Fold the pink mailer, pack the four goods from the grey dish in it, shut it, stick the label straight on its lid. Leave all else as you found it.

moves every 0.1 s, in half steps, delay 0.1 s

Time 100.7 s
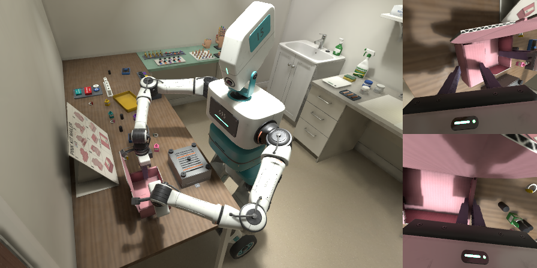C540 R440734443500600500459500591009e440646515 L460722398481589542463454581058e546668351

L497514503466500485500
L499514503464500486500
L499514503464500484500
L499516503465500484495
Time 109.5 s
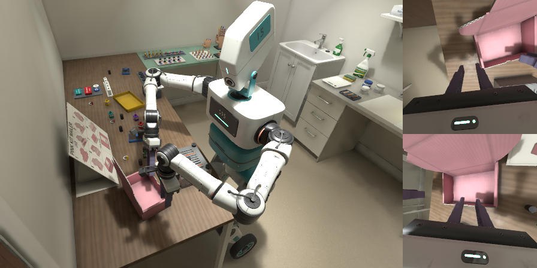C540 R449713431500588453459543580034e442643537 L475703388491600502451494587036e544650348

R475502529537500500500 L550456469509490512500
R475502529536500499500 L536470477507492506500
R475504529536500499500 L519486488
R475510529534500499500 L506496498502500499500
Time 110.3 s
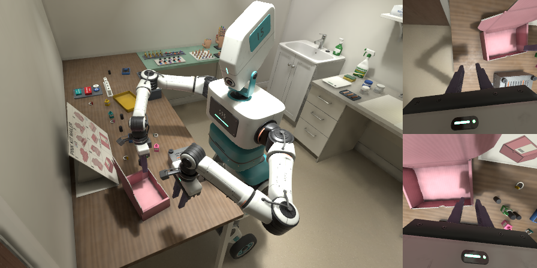C540 R440719443500600499459501591034e440639518 L486692381482598507446484582036e562647341

R500560500e500520494
R500550500
R499528498
hold
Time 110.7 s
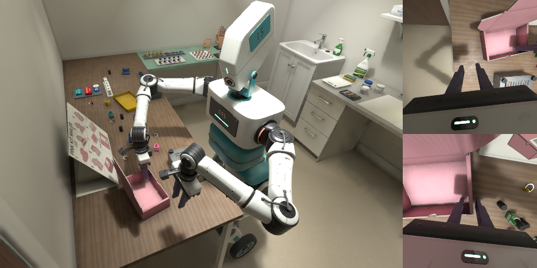C540 R440732443500600500459500591034e440644515 L486692381482598507446484582036e562647341

hold
R500498500500500500466
hold
hold
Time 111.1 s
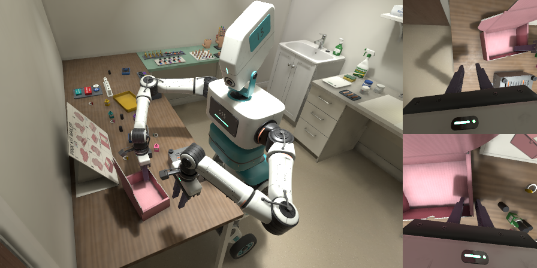C540 R440733443500600500459500591034e440644515 L486692381482598507446484582036e562647341

hold
hold
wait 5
R501500502
hold
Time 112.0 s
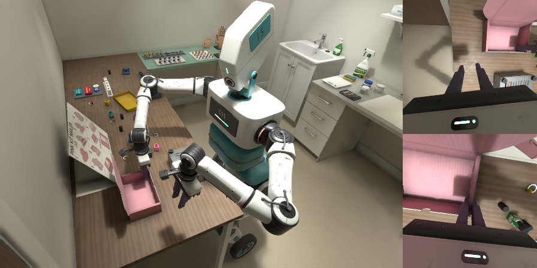C540 R440733443500600500459500591009e440644515 L486692381482598507446484582036e562647341

hold
hold
R500484500
R500468500
R501450497
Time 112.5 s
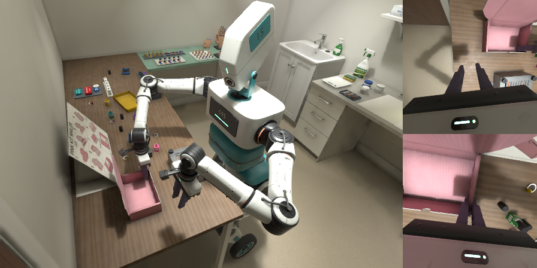C540 R440732444500600500459500591009e440644516 L486692381482598507446484582036e562647341

R502438499
R500426500
R500424500
R500424500
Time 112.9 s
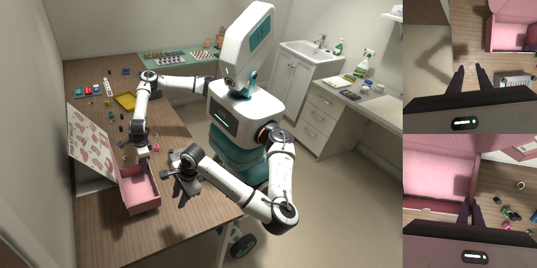C540 R440719443500600500459500591009e440638517 L486692381482598507446484582036e562647341

R500426500
R500434500
R500448500
R500472500
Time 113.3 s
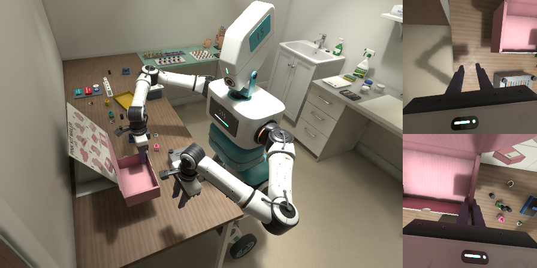C540 R440703443500600500459500591009e441631518 L486692381482598507446484582036e562647341

hold
R500500500
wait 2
B499500504
B496500510
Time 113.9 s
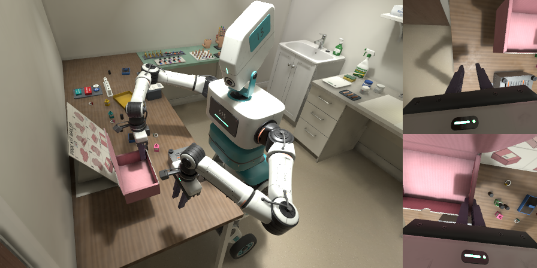C540 R440699443500600500459500591009e441630518 L486692381482598507446484582036e562647341

B494500517
B492500524
R499500498 L502500499 B490500531
B487499538
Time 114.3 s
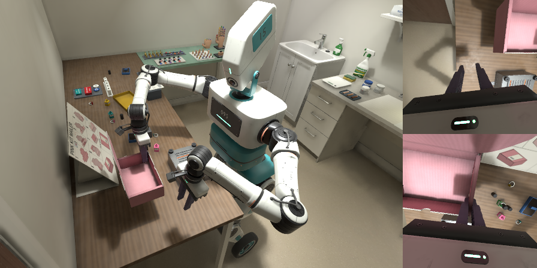C540 R444699439500600500454500589009e441630514 L493692378482598506442484580036e570647343

R502498499498500501500 L502500499 B485499544
R502498499 B483499550
B482499555
B480499560
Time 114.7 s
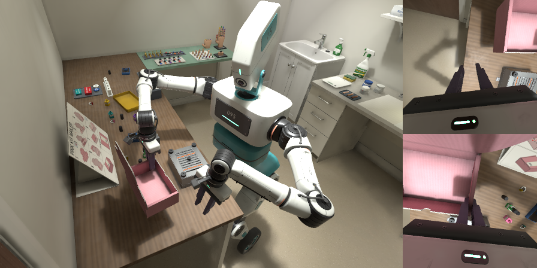C540 R454699427500600500443500582009e442630502 L512692374481598504432484571036e593647349

B478499565
R502500499 L502500499 B477499570
B476498573
B475498576
